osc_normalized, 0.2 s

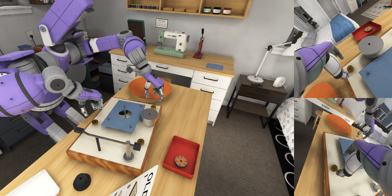R 397 -204 994, -2 1 -100, 56 83 0, 32, tips 15 14 125, 15 79 125, 6 44 75, -10 40 66. L 626 -15 986, -1 -1 -100, -99 15 1, 32, tips 15 -14 124, 15 -80 125, 6 -44 74, -10 -40 66. Base. Camera 741 -649 1423, -19 80 -56, 97 25 3

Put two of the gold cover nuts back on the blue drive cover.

[-0.015, 0.000, -0.124, -0.018, -0.034, 0.077, 0.33, 0.000, 0.000, 0.000, 0.000, 0.000, 0.000, 0.000, 0.000, 0.000, 0.000, 0.000, 0.000, 0.008, 0.004, -0.091, 0.003, -0.006, -0.029, 0.33, 0.000, 0.000, 0.000, 0.000, 0.000, 0.000, 0.000, 0.000, 0.000, 0.000, 0.000, 0.000, 0.000, 0.000, 0.000]
